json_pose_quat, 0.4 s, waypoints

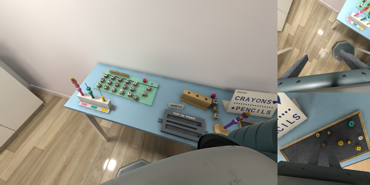R 14 -796 50, 0 0 -100, -94 -35 0, 27. L 423 456 390, 0 0 -100, 0 -100 0, 128. Base. Camera 121 -26 643, 57 -21 -80, -35 -94 0
{"right": {"position": [0.014, -0.796, 0.050], "rotation": [0.000, -0.823, 0.569, 0.002], "gripper": 0.027}, "left": {"position": [0.423, 0.456, 0.390], "rotation": [0.000, -1.000, -0.001, 0.001], "gripper": 0.128}, "base": [0.000, 0.000, 0.000]}

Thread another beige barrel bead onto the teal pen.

{"right": {"position": [0.014, -0.795, 0.025]}}
